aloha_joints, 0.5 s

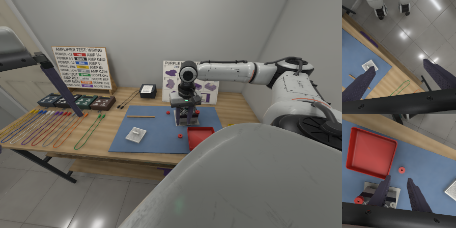R joints 86 84 -89 120 88 -88 73, 357 -391 125, 0 0 -100, 61 79 0, 44. L joints 125 11 -98 77 124 -97 66, 441 15 363, 0 0 -100, 0 100 0, 128. Torso joints 395. Base. Head -47 43. Camera 127 -60 549, 50 -53 -68, -73 -69 0
[2.189, 0.185, -1.717, 1.340, 2.167, -1.688, 1.147, 1.00, 1.500, 1.474, -1.548, 2.089, 1.540, -1.531, 1.273, 0.34, 0.395, 0.000, 0.000, 0.000, -0.812, 0.749]

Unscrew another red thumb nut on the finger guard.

[2.189, 0.186, -1.717, 1.341, 2.166, -1.687, 1.147, 1.00, 1.470, 1.588, -1.472, 1.865, 1.572, -1.570, 2.007, 0.34, 0.395, 0.000, 0.000, 0.000, -0.812, 0.749]
